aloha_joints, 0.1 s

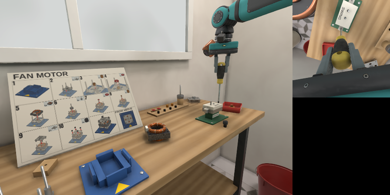R joints 0 -13 105 0 88 45, 521 -1 230, 0 0 -100, 70 71 1, 31. Camera 72 581 262, 90 -38 -22, -40 -91 -5
[0.004, -0.231, 1.838, 0.005, 1.530, 0.777, 0.28]

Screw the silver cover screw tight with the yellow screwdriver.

[0.005, -0.234, 1.844, 0.003, 1.526, 1.291, 0.20]
